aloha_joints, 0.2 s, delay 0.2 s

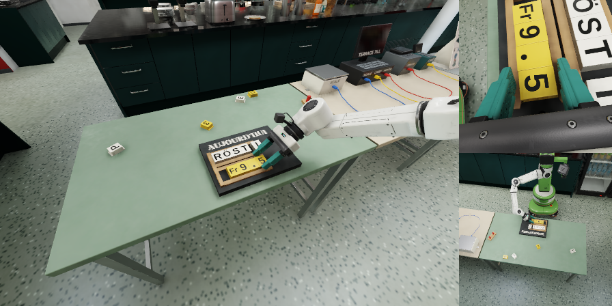R joints 71 88 -127 81 -23 57 -113, 796 -127 50, 8 77 -64, 99 -11 0, 53. Torso joints 376. Base. Head -29 47. Camera 512 156 496, 60 -33 -73, -48 -87 0
[1.234, 1.542, -2.219, 1.416, -0.396, 0.989, -1.969, 0.56, 0.376, 0.000, 0.000, 0.000, -0.506, 0.821]

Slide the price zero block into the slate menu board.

[1.251, 1.623, -2.192, 1.478, -0.365, 1.000, -1.932, 0.56, 0.376, 0.000, 0.000, 0.000, -0.506, 0.821]
